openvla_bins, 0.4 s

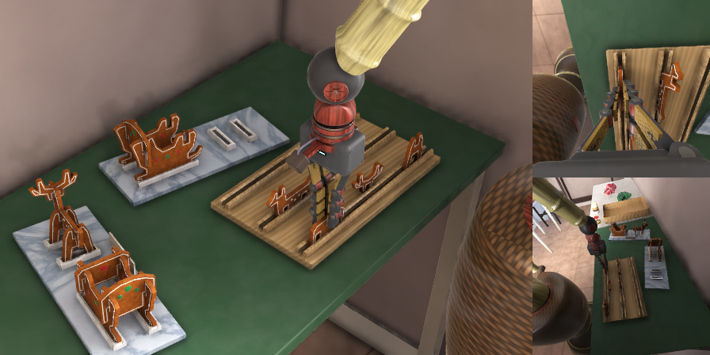R 102 60 1428, 1 74 67, -76 -43 49, 7. Camera 997, 4 -78 -63

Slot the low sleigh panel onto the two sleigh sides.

128 119 121 128 128 128 16
